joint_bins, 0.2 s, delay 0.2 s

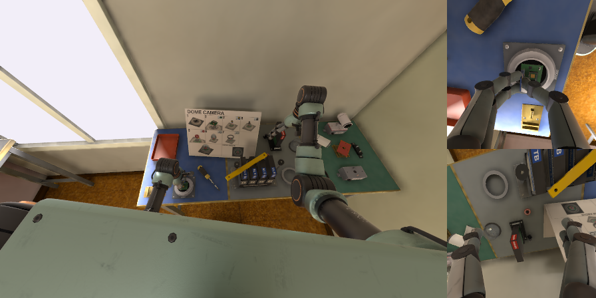R joints 33 0 81 0 -115 -90, 573 -239 261, 0 0 -100, 0 100 0, 126, tips 0 -75 146, 12 74 147, -12 74 147. L joints -14 4 104 3 -84 11, 362 262 63, 10 2 -99, -98 -16 -10, 0, tips 0 7 145, 12 -7 146, -12 -7 146. Torso joints 945. Base. Camera 121 8 839, 51 6 -85, 12 -99 0

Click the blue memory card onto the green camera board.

128 128 128 128 128 128 255 128 128 128 128 128 128 128 128 128 128 128 125 128 131 128 0 128 120 122 128 136 124 128 134 123 128 128 128 128
